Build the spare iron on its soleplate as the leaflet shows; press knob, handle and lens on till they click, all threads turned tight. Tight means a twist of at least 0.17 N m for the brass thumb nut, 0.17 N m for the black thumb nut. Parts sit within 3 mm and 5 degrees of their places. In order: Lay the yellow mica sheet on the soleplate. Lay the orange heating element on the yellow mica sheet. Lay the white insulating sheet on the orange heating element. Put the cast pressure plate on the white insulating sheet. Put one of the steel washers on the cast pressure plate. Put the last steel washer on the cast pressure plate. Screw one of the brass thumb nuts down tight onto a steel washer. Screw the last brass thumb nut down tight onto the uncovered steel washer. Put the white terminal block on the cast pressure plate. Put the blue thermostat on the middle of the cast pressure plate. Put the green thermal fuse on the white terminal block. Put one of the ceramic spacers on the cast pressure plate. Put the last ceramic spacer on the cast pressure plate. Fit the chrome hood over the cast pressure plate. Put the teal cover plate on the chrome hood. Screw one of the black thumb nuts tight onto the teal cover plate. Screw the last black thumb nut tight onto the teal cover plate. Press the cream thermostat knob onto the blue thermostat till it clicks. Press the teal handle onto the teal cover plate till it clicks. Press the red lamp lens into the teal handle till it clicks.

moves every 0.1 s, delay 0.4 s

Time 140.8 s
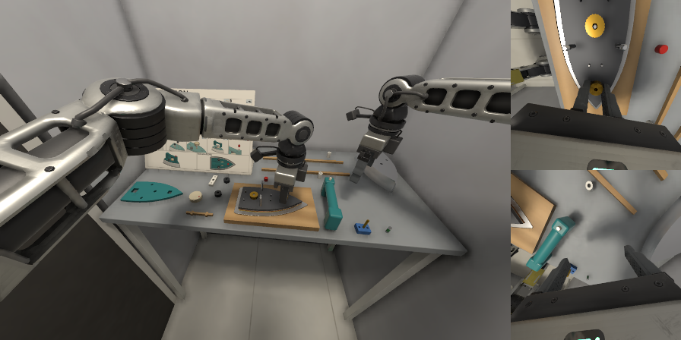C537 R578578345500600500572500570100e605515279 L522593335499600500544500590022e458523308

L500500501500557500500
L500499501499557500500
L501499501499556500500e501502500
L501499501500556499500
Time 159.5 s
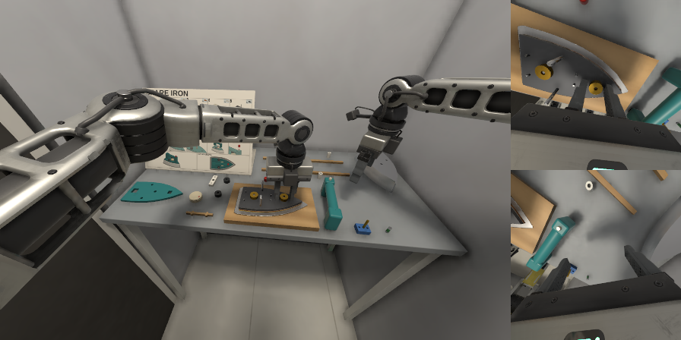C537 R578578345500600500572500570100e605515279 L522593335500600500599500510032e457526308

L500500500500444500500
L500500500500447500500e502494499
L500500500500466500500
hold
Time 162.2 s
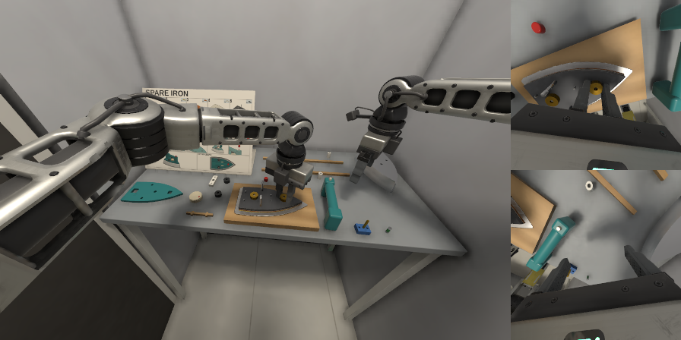C537 R578578345500600500572500570100e605515279 L522593335500600500572500431022e456527308

L500500500500556500500e500501500
L500500500500556500500
L500500500500557500500
L500500500499557500500e501503500
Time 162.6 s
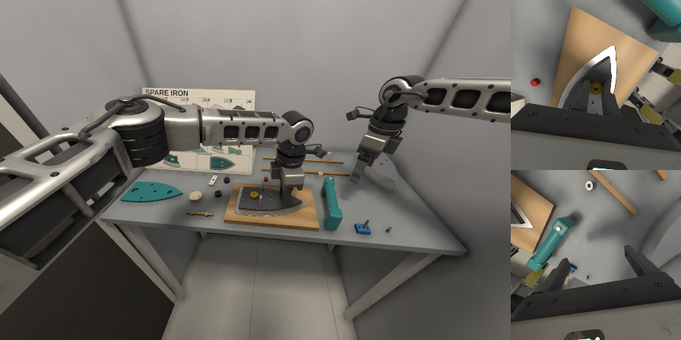C537 R578578345500600500572500570100e605515279 L522593335500600500497500400022e456529308

L500500500499556500500
L500500500500556500500
L500500500500556499500e501500501
Re501501500 L500500500500556499500
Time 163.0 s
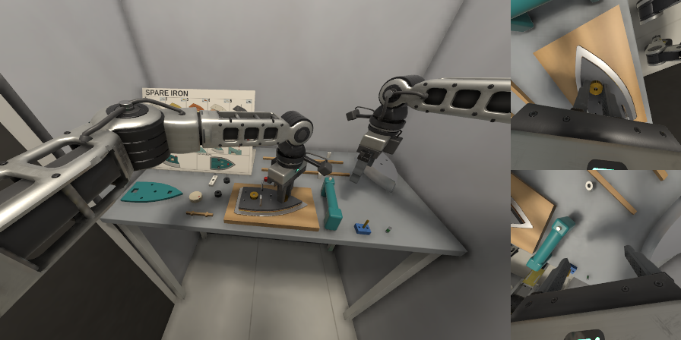C537 R578578345500600500572500570100e605515279 L522593335500600500424500435022e456530308

L500500500500557500500
L500500500500557500500
L500499500500553500500e500500500
L500499500500533500500
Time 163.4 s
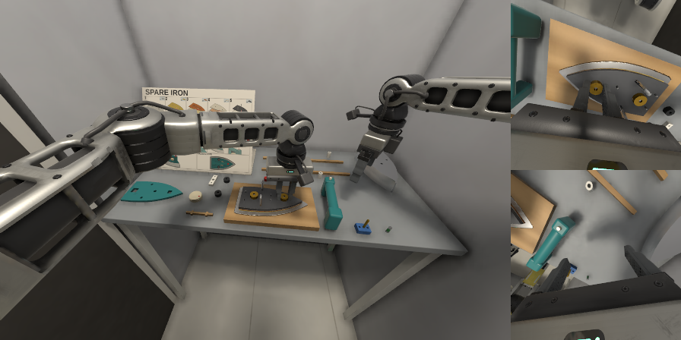C537 R578578345500600500572500570100e605515279 L522594335500600500401500512022e456531308

L500499500499512500500
hold
L500499500500500500500
hold
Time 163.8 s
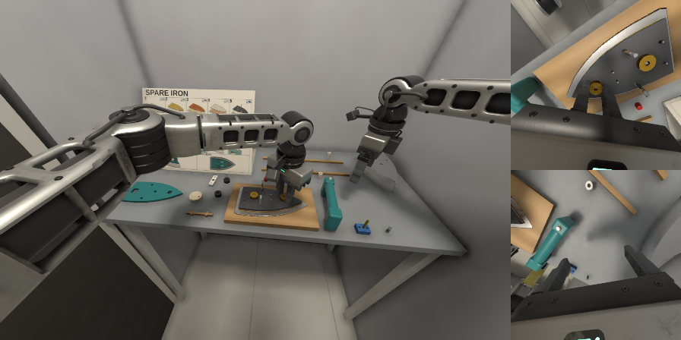C537 R578578345500600500572500570100e605515279 L522594335499600500441500580022e456532309

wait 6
L500499500500477500510
Re500501500 L500499500500454500500e499497500
L500499500500444500500
L500500500501444500500
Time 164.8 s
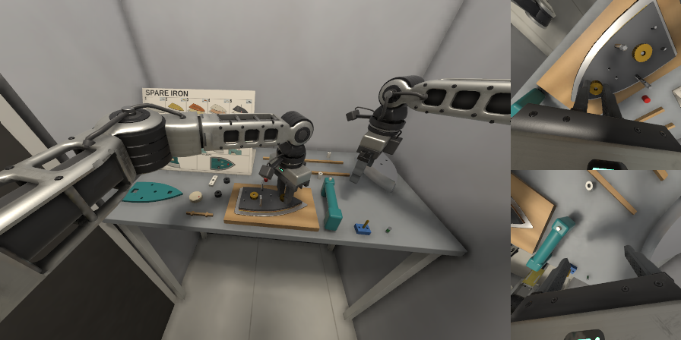C537 R578578345500600500572500570100e605515279 L522594335499600500450500586022e456532308

L500500500500444501500e499497499
L500500500500443501500
L500500500500443501500
L500501499500444500500e500497500
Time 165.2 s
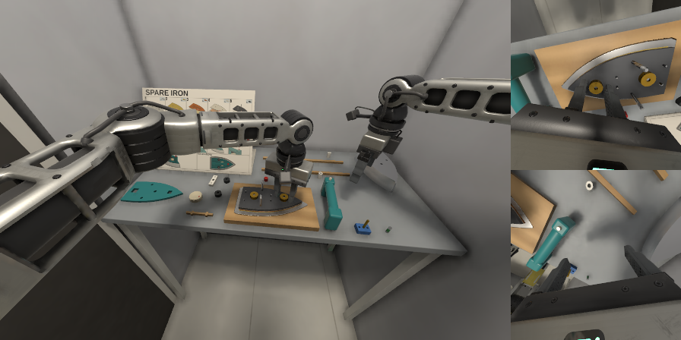C537 R578578345500600500572500570100e605515279 L522593335500600500408500539032e456531309

L500500500500444500500
L500500500501444500500
L500500500500443500500e500497500
L500500500500443500500
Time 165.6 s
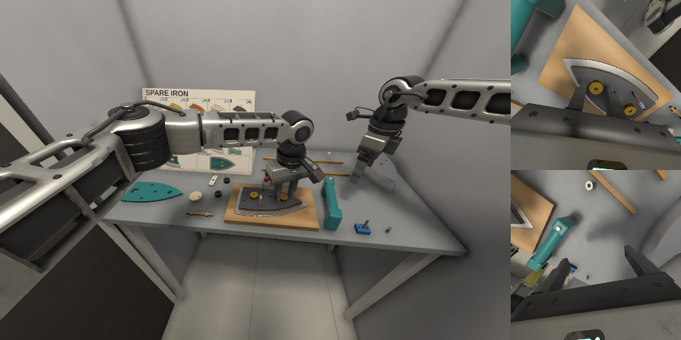C537 R578578345500600500572500570100e605515279 L522593335500600500409499458032e456531308

L500499500500444501500
L500500500500444501500e501496499
L500500500500444500500
L500500500500444500500
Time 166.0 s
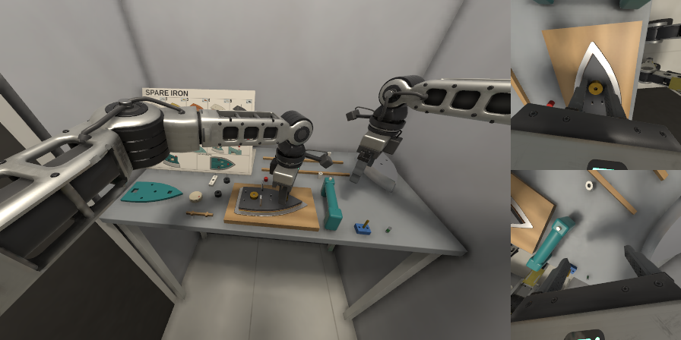C537 R578578345500600500572500570100e605515279 L522593335500600500470500405032e456529308

L500500500500443500500e502496500
L500500500500443500500
L500500500500444500500
L499500500500444501500e500496499
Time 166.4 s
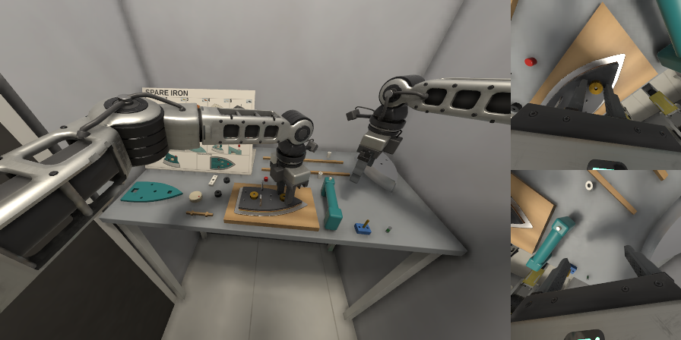C537 R578578345500600500572500570100e605515279 L522593335500600500550500413032e456528308

L500500500500444501500
L501500500500444500500e502494499
L500500500500443500500
L500499500501443500500
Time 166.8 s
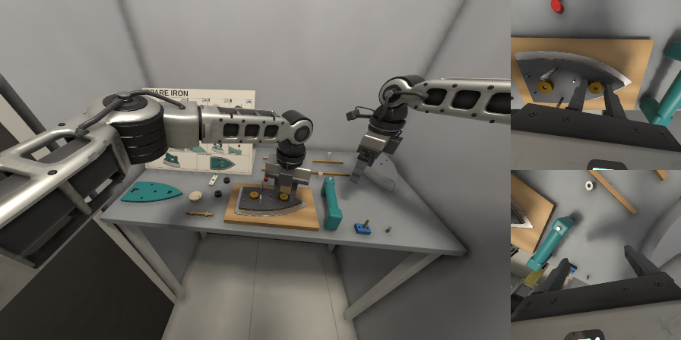C537 R578578345500600500572500570100e605515279 L522593335500600500598500479032e456527308

L500500500501444501500e502495499
L500500500500444500500
L500500500500444500500e502494499
L499500500500447500500
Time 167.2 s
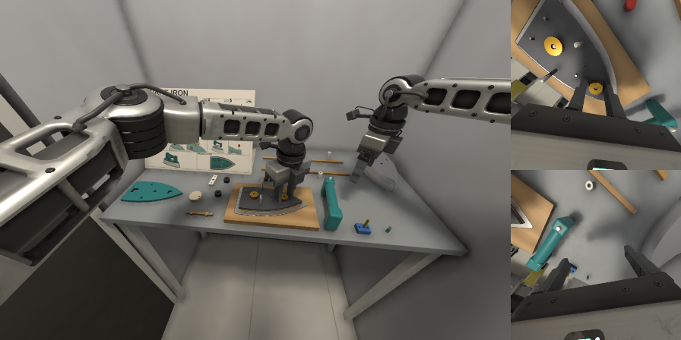C537 R578578345500600500572500570100e605515279 L522593335500600500581500559032e457524308

L500500500500466500500
hold
hold
hold
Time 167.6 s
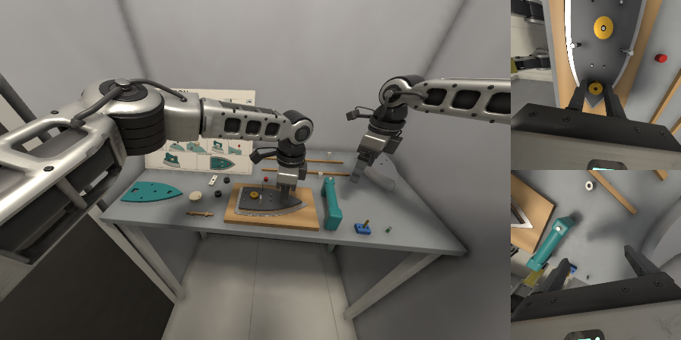C537 R578578345500600500572500570100e605515279 L522593335500600500512500599032e458522307

hold
hold
L500501500
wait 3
L500500500500523500468
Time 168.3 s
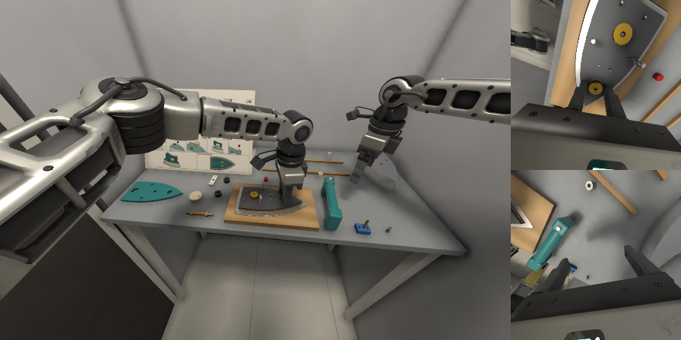C537 R578578345500600500572500570100e605515279 L522593335500600500492500600032e458522307

L500500500500546500500e500504501
L500500500500555500500
L500500500500556500500e500504501
L500501500500557500500
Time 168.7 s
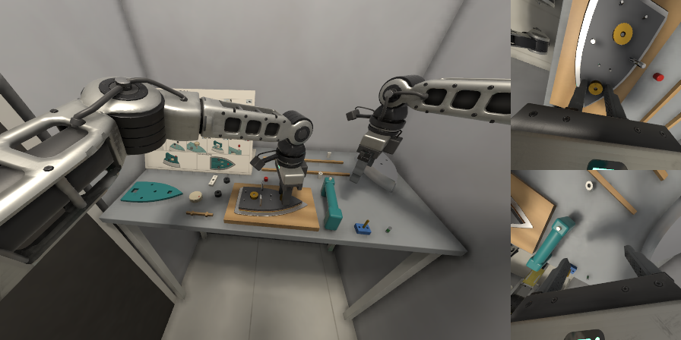C537 R578578345500600500572500570100e605515279 L522593335500600500496500600029e458522307

L500501500499557500500
L500502500499556500500e499504500
L500503500499556499500
L500503500500557500500
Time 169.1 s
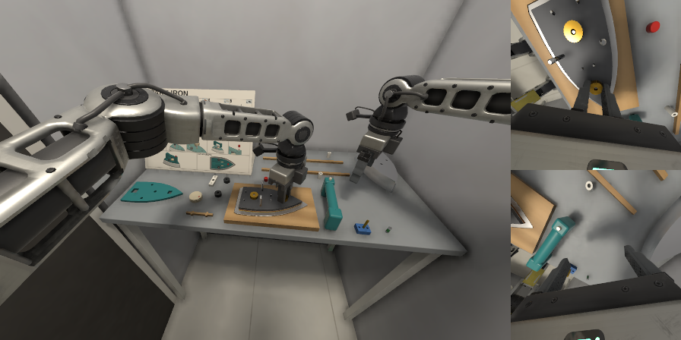C537 R578578345500600500572500570100e605515279 L522594335499600500569500572021e457524308

L500503500500557500500e498504500
L500503500499556500500
L500503500499556500500
L500503500499556500500e500503500
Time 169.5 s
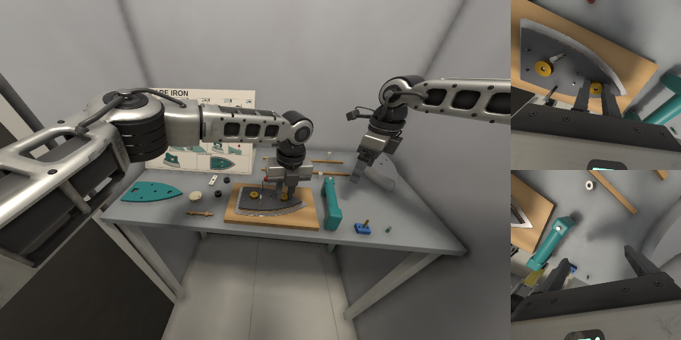C537 R578578345500600500572500570100e605515279 L522593335500600500600500497021e457526308

L500503500499557499500
L500503500499557499500
L500503500499556500500e500503500
L500503500500556500500
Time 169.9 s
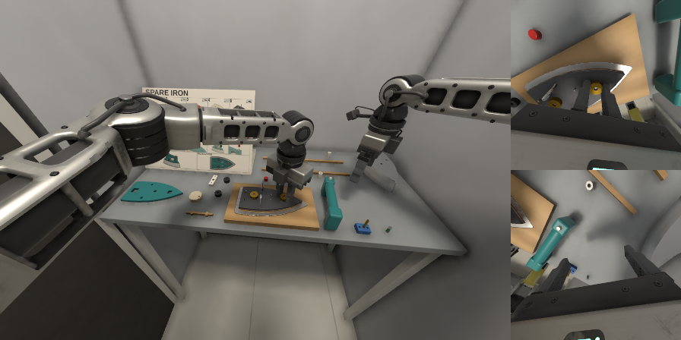C537 R578578345500600500572500570100e605515279 L522593335499600500565500424021e457528308

L500503500500556500500
L500503500499557500500
L500502500499557500500e501502500
L500502500499556500500
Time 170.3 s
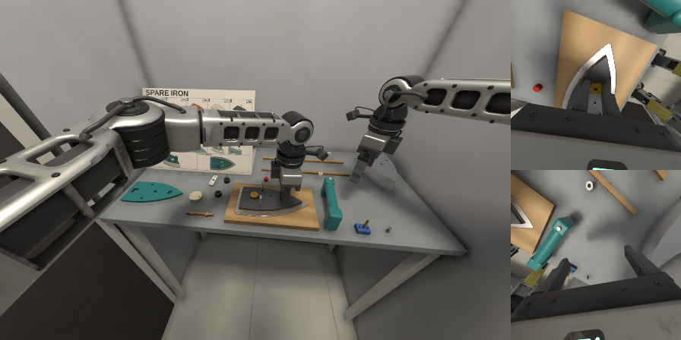C537 R578578345500600500572500570100e605515279 L522594335500600500487500401021e456529308

L500502500499556500500
L500502500499557500500e501502500
L500502500499557499500
L500502500499556499500
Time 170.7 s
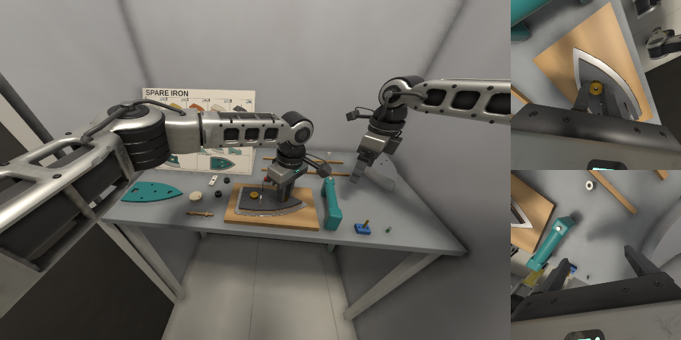C537 R578578345500600500572500570100e605515279 L522593335499600500418500443021e456530309

L500502500500554500500e500501500
L500500500500498500500
hold
hold
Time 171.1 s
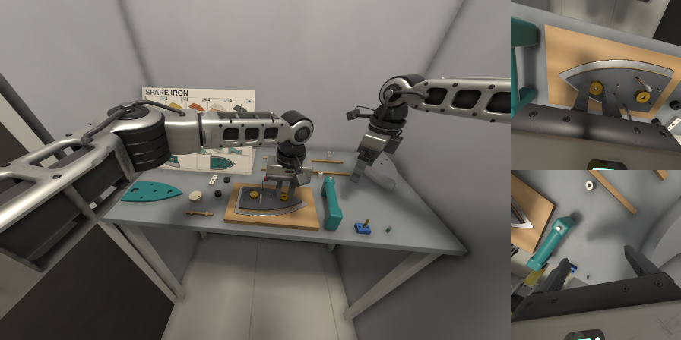C537 R578577345500600500572500570100e605515279 L522593335500600500402500522021e456531309

hold
hold
L500500500500506500500
L500501500500514500500
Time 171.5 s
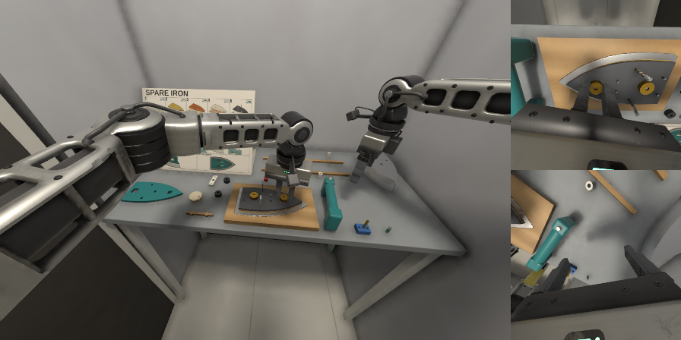C537 R578578345500600500572500570100e605515279 L522594335500600500405500531021e456531308

L500501500500519500500
L500501500500520500500
L500502500500521500500
L500502500500520500500
L499502500500514500500
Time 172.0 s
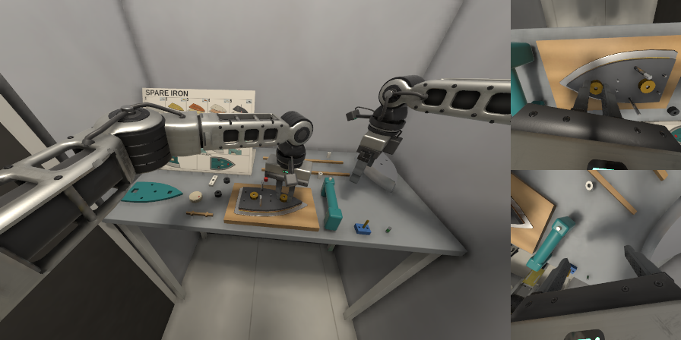C537 R578578345500600500572500570100e605515279 L522594335500600500408500538021e456532309

hold
hold
L500500500500500500500
hold
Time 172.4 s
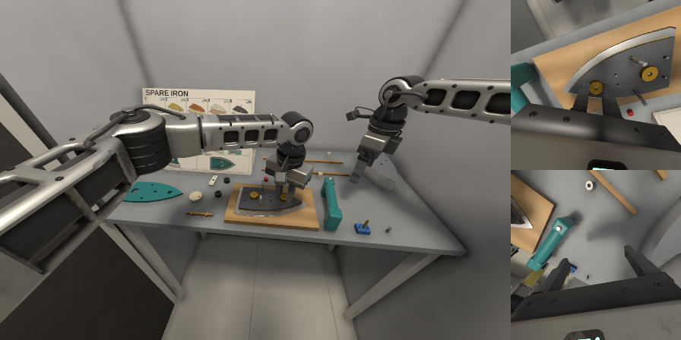C537 R578578345500600500572500570100e605515279 L522594335500600500421500561022e456533309

hold
hold
L500500500500500500537
hold
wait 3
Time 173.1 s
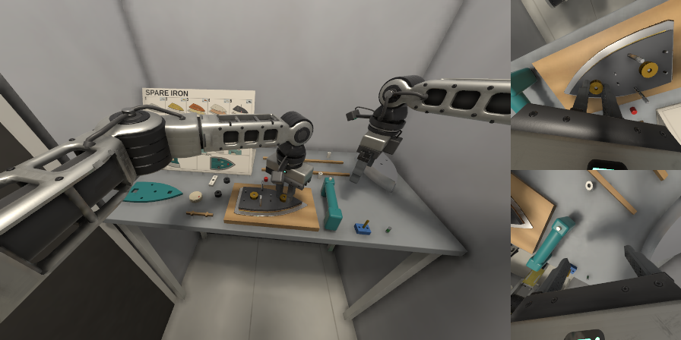C537 R578578345500600500572500570100e605515279 L522594335500600500424500565022e456533309

L500496500500501500500
L499490500
L495478502500496500500
L490467505500490500500
L481467509500480500500
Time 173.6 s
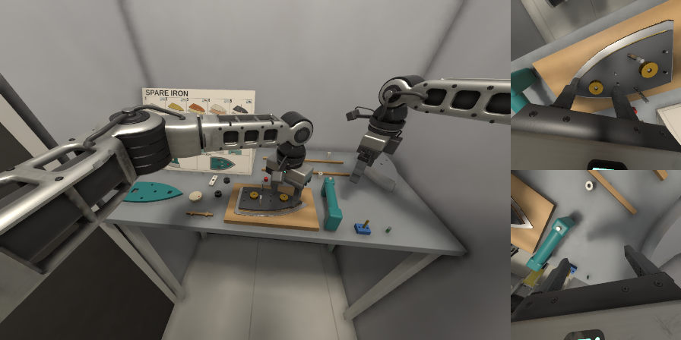C537 R578578345500600500572500570100e605515279 L522594335500600500424500565059e456533309

L471474514500470500500e477485500
L465485517499465500500e475489500
L464494518499463500500e474494499
L464501517500462500500
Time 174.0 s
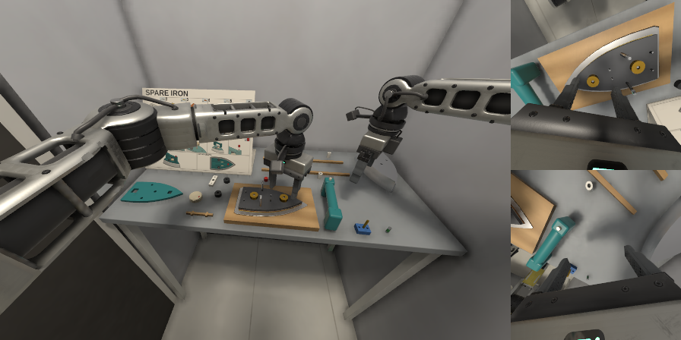C537 R578578345500600500572500570100e605515279 L520585336500600500420500560059e454528309

L464505517500462501500
L463508517500463501500
L464509517500463501500
L464509517500463500500e479501496
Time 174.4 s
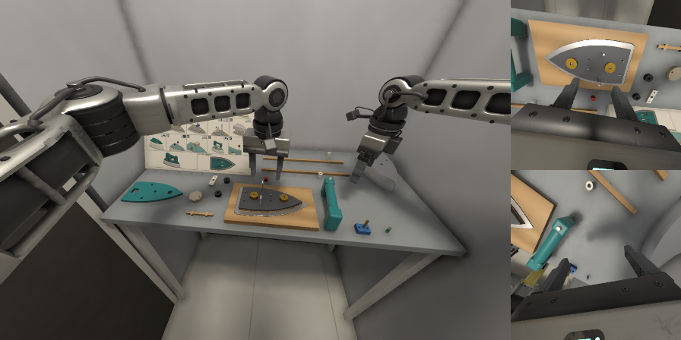C537 R578578345500600500572500570100e605515279 L507578343500600499401501516059e443524309

L464509518500462500500
L464509518500462500500
L464510517500463501500
L465511516500465501500
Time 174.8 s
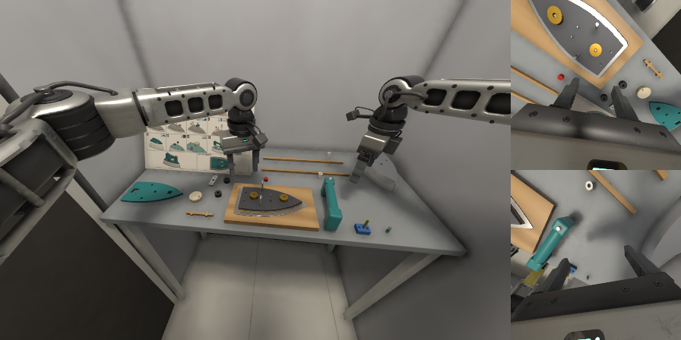C537 R578578345500600500572500570100e605515279 L491580350500600500408500461059e433526308

L468512515500467500500
L474515512501473500500
L482518509501481501500e496505499
L490518505500490501500
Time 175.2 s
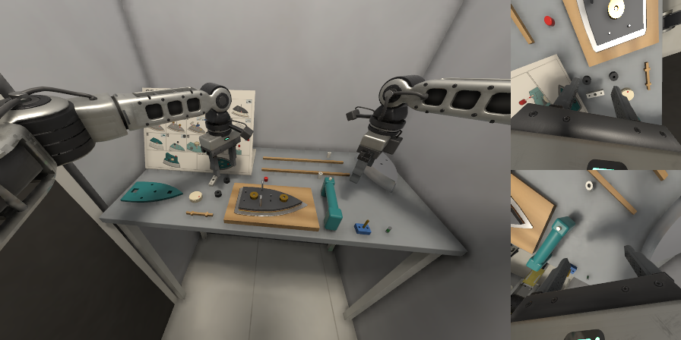C537 R578578345500600500572500570100e605515279 L475584358500600500443500418059e425527306

L497515502500496500500
L499510500
hold
L500500500
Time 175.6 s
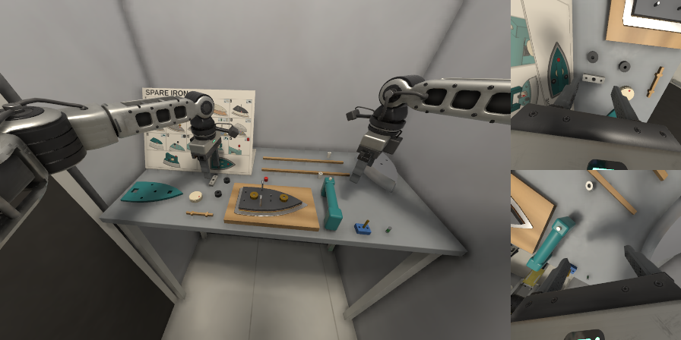C537 R578578345500600500572500570100e605515279 L464591363500600500480500402059e422530305

hold
hold
L501504500
L501509500
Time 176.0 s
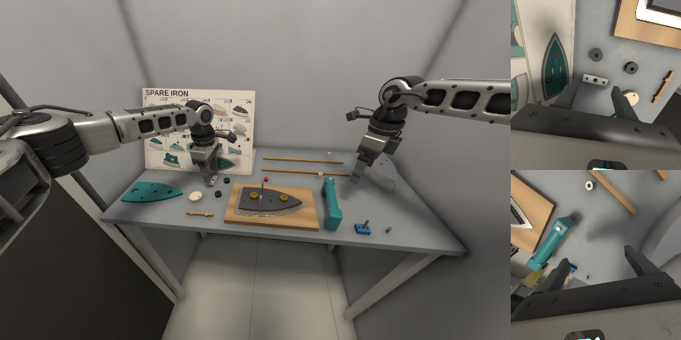C537 R578578345500600500572500570100e605515279 L463595363500600500484500401059e421532305

L501514500500501500500
L501516500
L501514500
L500509500
hold
L500502499
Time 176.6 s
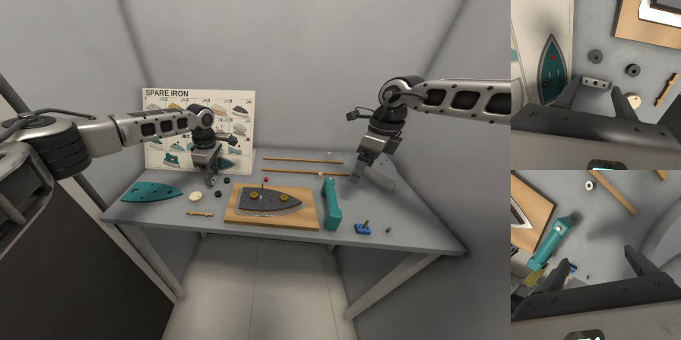C537 R578578345500600500572500570100e605515279 L463599363500600500483500401059e422534305

L500501500
hold
hold
L500501500500500500485
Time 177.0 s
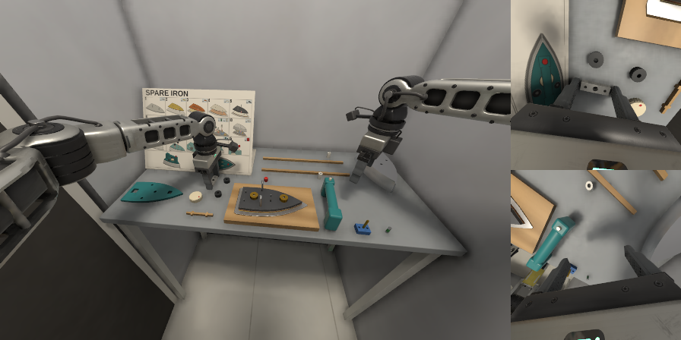C537 R578578345500600500572500570100e605515279 L464603363500600500483500401059e422536305

hold
hold
hold
L500498500
L501492499
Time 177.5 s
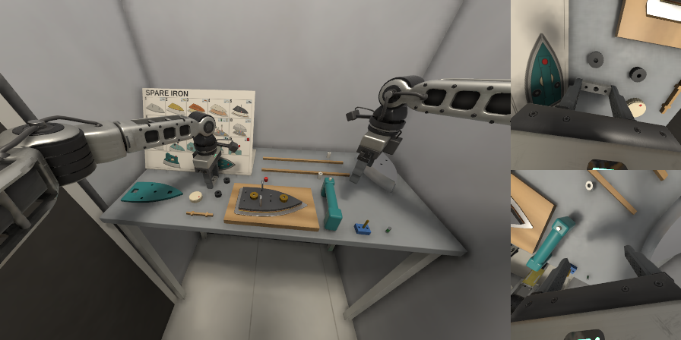C537 R578578345500600500572500570100e605515279 L464603363500600500483500401049e422536305

L506484495
L514478488500499500500
L523478481499498500500e501485500
L531482475499498500500
L535486471500498500500
L537487469500497500500
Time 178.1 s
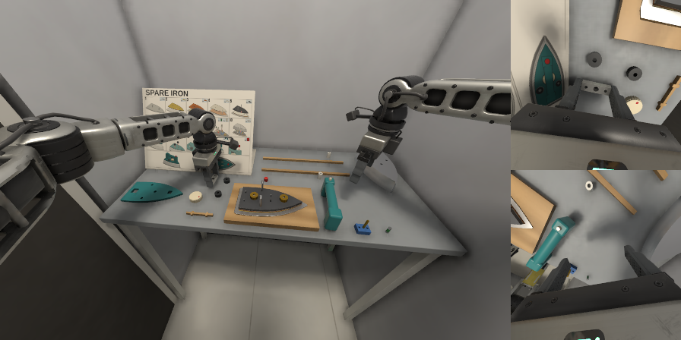C537 R578578345500600500572500570100e605515279 L465600362500600500483500402050e422535305

L534488471
L529490477499498500500
L523493482e510492502
L519497484500498500500
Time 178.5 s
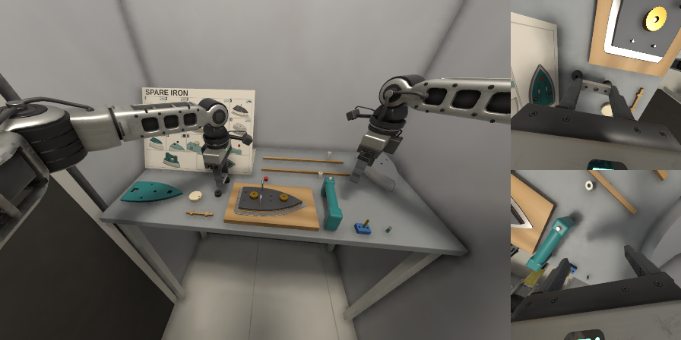C537 R578578345500600500572500570100e605515279 L477591352500600500486500401050e422529305

L514501488
L509507493
L504508497
hold
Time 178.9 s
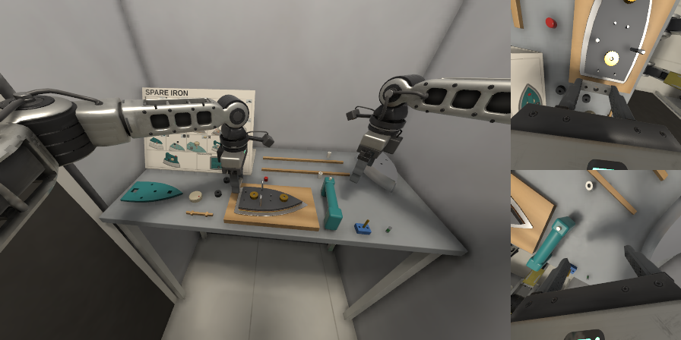C537 R578578345500600500572500570100e605515279 L489587342500600500489500401050e427526306

hold
hold
L500500500
hold
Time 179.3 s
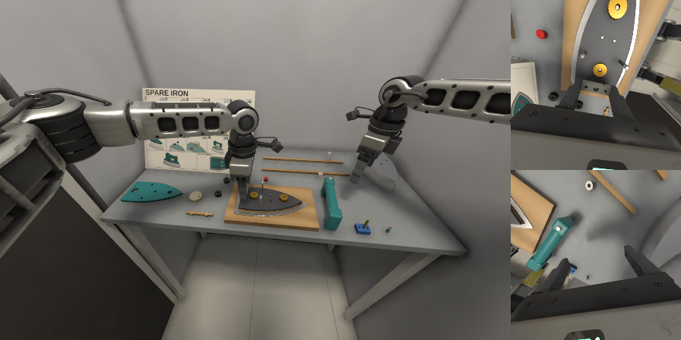C537 R578578345500600500572500570100e605515279 L494589338500600500490500400050e429527307

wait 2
L499504500
L499507499
L499508499
L499507500500499500500
L500507501
L500505501
L500503500
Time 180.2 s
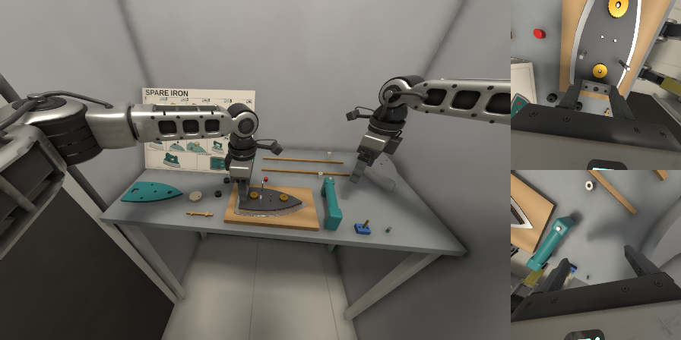C537 R578578345500600500572500570100e605515279 L493591338500600500490500401050e429528307

hold
hold
hold
hold
